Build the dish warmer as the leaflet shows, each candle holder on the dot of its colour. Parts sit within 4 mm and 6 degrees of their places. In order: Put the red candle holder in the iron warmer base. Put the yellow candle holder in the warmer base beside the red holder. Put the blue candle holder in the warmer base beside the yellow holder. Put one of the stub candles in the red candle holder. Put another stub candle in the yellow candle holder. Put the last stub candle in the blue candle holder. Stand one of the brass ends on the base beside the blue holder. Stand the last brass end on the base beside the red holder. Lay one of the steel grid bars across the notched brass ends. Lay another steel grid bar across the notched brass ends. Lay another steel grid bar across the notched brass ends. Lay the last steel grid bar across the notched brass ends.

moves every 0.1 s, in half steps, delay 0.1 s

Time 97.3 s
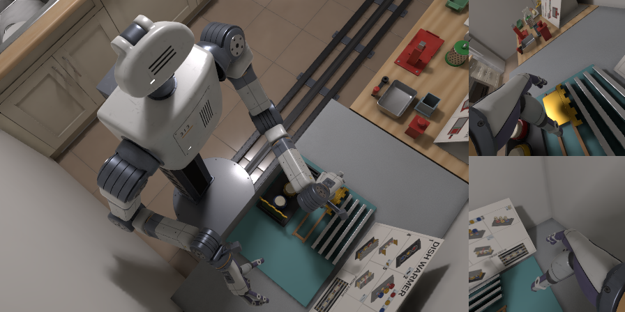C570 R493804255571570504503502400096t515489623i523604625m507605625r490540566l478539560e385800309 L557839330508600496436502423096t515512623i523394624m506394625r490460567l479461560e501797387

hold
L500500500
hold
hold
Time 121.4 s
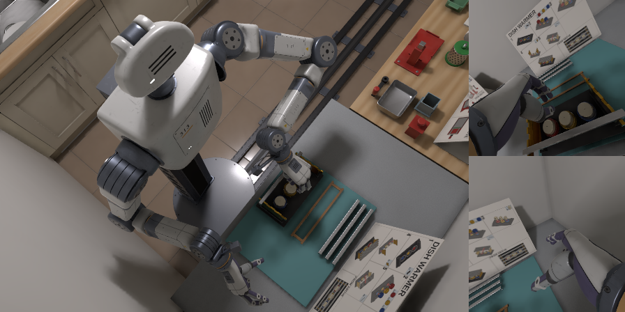C570 R493804255571570504503502400096t515489623i523604625m507605625r490540566l478539560e385801309 L528820330507599488422513562015t515468624i524438625m507439625r490460564l479461557e544763424

L578496434494500492500r500500502e512490464
L577498436494500492500e510492463
L577500436494500492500l500500501e509492461
L576506439494500492500e506496461
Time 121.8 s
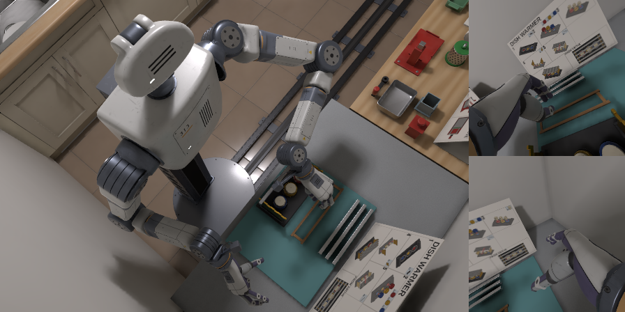C570 R492804255571570504503502400096t515489623i523604625m507605625r490540566l478539560e385800309 L545819315512598484423519561015t515468624i524438625m507439625r490460566l479461559e547761416

L572526442495500494500e499506459
L560550450495502494500e489520459
L538576468e480532467
L517592486e475540477
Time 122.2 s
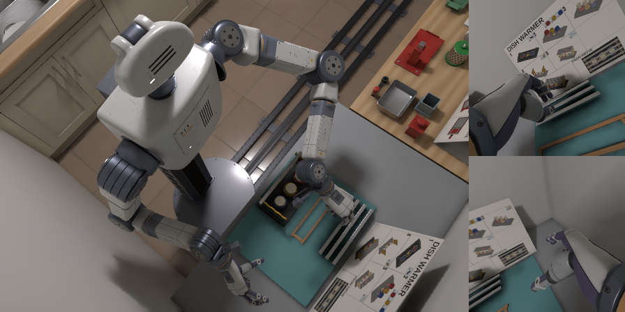C570 R493804255571570504503502400096t515489623i523604625m507605625r490540566l478539560e385800309 L560827303516597480425525561015t515468624i524438625m507439625r490460566l478461560e545764407

L503582497e475538482
L498560501e479528491
L500534503e488516495
Le496506498
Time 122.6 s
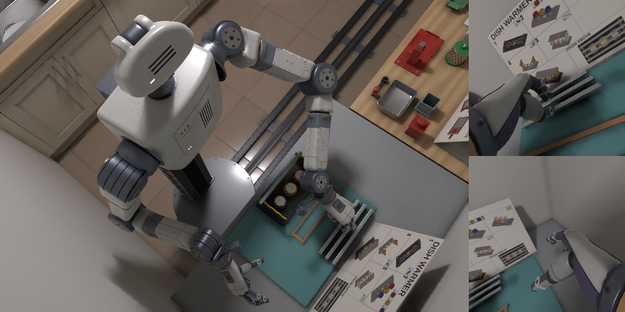C570 R493804255571570504503502400096t515489623i523604625m507605625r490540566l478539560e385800309 L561842302516597480425525561015t515468624i524438625m507439625r490460566l478461560e541770404

hold
hold
L501510502499498498500
L501520502
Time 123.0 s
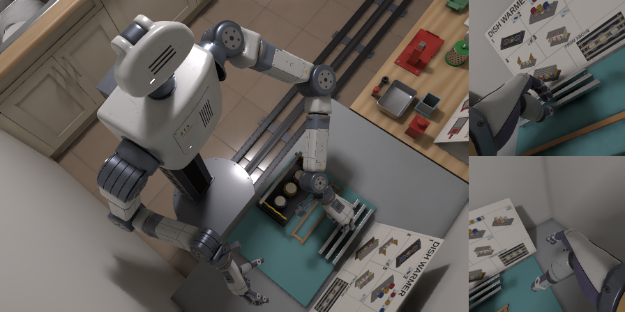C570 R492804255571570504503502400096t515489623i523604625m507605625r490540566l478539560e385800309 L562843302517596480425526561015t515468624i524438625m507439625r490460566l478461560e540771404

L498522501
L500518500
L500514500
L500510500
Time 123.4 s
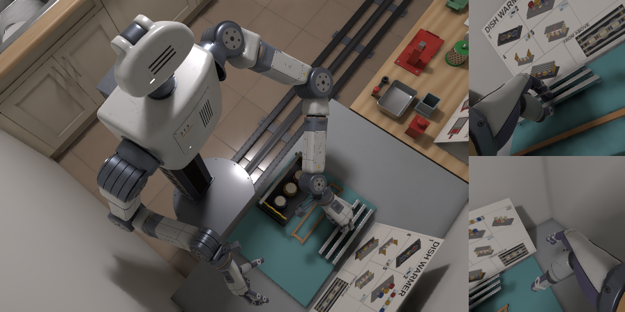C570 R492804255571570504503502400096t515489623i523604625m507605625r490540566l478539560e385800309 L562848302517596479425526560015t515468624i524438625m507439625r490460566l478461560e539773403

L500506500
L498506501
Lm500499501
L500502500
